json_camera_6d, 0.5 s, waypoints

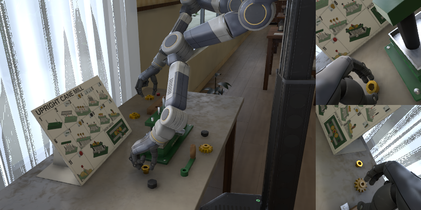R -50 -58 1455, 3 93 37, -96 13 -25, 45, tips 15 17 125, 24 76 125, 7 77 125, -10 40 66, -22 39 59. L -44 217 1046, 3 93 38, 95 9 -31, 28, tips 15 -24 125, 24 -66 126, 6 -68 125, -10 -41 66, -21 -39 59. Base. Camera 622, -3 -93 -37
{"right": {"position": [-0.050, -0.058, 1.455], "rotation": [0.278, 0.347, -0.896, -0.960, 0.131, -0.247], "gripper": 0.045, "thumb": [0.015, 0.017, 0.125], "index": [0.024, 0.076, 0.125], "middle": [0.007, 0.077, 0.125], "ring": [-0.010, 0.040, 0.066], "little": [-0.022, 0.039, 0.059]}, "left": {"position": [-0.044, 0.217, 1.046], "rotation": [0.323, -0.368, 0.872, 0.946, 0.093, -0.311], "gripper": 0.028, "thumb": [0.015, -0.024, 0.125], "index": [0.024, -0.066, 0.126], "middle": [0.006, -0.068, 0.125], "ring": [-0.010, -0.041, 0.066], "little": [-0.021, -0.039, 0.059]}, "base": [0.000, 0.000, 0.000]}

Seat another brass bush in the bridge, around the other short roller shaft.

{"right": {"position": [-0.050, -0.058, 1.454], "rotation": [0.278, 0.346, -0.896, -0.960, 0.131, -0.247], "gripper": 0.045, "thumb": [0.015, 0.017, 0.125], "index": [0.024, 0.076, 0.125], "middle": [0.007, 0.076, 0.125], "ring": [-0.010, 0.040, 0.066], "little": [-0.021, 0.039, 0.060]}, "left": {"position": [-0.044, 0.219, 1.047], "rotation": [0.324, -0.368, 0.872, 0.946, 0.094, -0.311], "gripper": 0.008, "thumb": [0.017, -0.045, 0.119], "index": [0.022, -0.055, 0.123], "middle": [0.005, -0.058, 0.123], "ring": [-0.010, -0.041, 0.063], "little": [-0.021, -0.039, 0.057]}, "base": [0.000, 0.000, 0.000]}
